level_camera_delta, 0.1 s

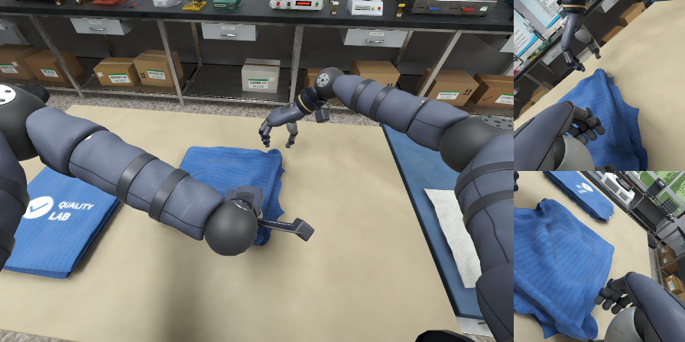R 65 463 520, -4 100 0, -99 -4 11, 48, tips 15 16 125, 21 78 126, 4 78 126, -13 79 122, -28 80 109. L -8 468 262, 0 100 8, -11 8 -99, 41, tips 15 -19 125, 21 -75 125, 4 -75 125, -13 -76 121, -28 -78 110. Base. Head -7 49. Camera 546, 0 75 66, 100 0 0

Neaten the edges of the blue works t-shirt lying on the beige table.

R500500500500500500501t500500500i500500500m500501500r500500500l500500500 L512502495500500500501t500500500i500500500m500500500r500500500l500500500 B500500500 E500500
